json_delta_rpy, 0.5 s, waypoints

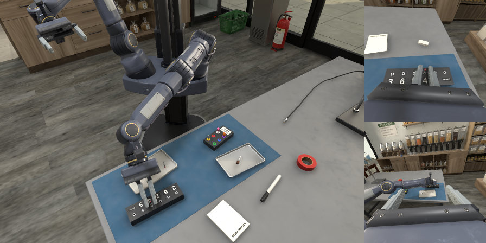R 443 -247 378, 64 74 -22, 75 -66 -3, 110. L 827 90 51, 69 39 -61, 49 -87 0, 15. Camera 1159 259 701, -73 -12 -68, -12 99 -4

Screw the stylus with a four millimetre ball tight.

{"right": {"position": {"x": 0.0, "y": 0.2, "z": 0.1}, "rotation": {"roll": 0.0, "pitch": -0.1, "yaw": 0.0}}, "left": {"position": {"x": -0.9, "y": 0.0, "z": -0.8}, "rotation": {"roll": 0.0, "pitch": 0.1, "yaw": 0.2}, "grip": 0.04}}
